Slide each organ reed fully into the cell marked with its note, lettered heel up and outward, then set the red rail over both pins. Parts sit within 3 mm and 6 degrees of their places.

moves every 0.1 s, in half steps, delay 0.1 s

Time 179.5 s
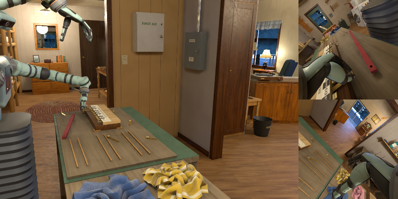C513 R430503483500600500591500541081t513490603i518589604m503590605e354490436 L385618648484598492457500590001t513470604i514450605m505462552e314559666

L534498515
L526496512
L517496509
L508496503
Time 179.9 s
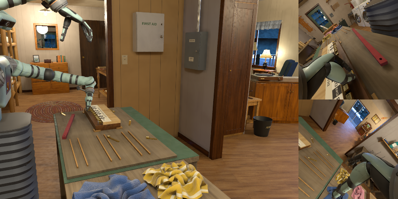C513 R430503483500600500591500541081t513490603i518589604m503590605e354490435 L393618651483598492457500590001t513470604i514450605m505462552e323560662

L500498500
L498498500500500500500
hold
hold
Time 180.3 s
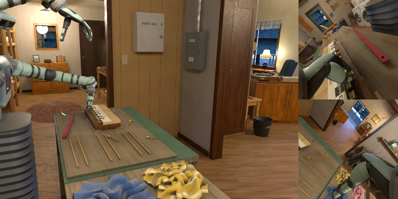C513 R430503483500600500591500541081t513490603i518589604m503590605e354490435 L394618652483598492457500590002t513470604i514450605m505462552e325560661

L500496500t501494498i500506498
Lt500498499i500502499
L500498500t500501500i500499500
Lt500501500i500499500
